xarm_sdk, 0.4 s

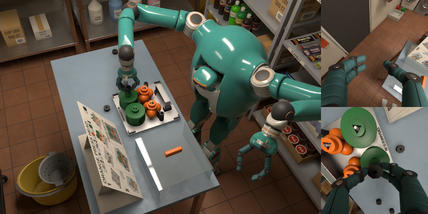R 445 -222 148, 1 -1 -100, 81 -59 1, 25, tips 0 -21 145, 12 22 146, -12 21 146. L 425 503 379, 64 20 -74, 31 -95 1, 39, tips 0 29 146, 12 -27 147, -12 -27 147. Base. Camera 984 696 1376, -39 -47 -79, -80 60 3
right.set_servo_cartesian([445.3, -222.1, 148.0, 179.2, 0.3, 53.9])
right.set_gripper_position(172)
right.move_thumb(0.0, -21.1, 145.1)
right.move_index(11.5, 21.7, 146.2)
right.move_middle(-11.5, 21.3, 146.4)
left.set_servo_cartesian([424.7, 502.8, 379.3, 179.2, -42.5, 18.7])
left.set_gripper_position(265)
left.move_thumb(0.0, 29.0, 145.6)
left.move_index(11.5, -27.4, 146.8)
left.move_middle(-11.5, -27.4, 146.8)
base.move(0.0, 0.0, 0.0)

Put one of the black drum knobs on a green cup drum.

right.set_servo_cartesian([444.9, -221.0, 145.9, 180.2, 0.5, 53.9])
right.set_gripper_position(71)
right.move_thumb(0.0, -5.3, 139.2)
right.move_index(11.5, 9.0, 142.3)
right.move_middle(-11.5, 7.7, 141.7)
left.set_servo_cartesian([424.6, 502.7, 379.2, 179.1, -42.5, 18.7])
left.set_gripper_position(269)
left.move_thumb(0.0, 29.4, 145.9)
left.move_index(11.5, -27.8, 146.8)
left.move_middle(-11.5, -27.8, 146.8)
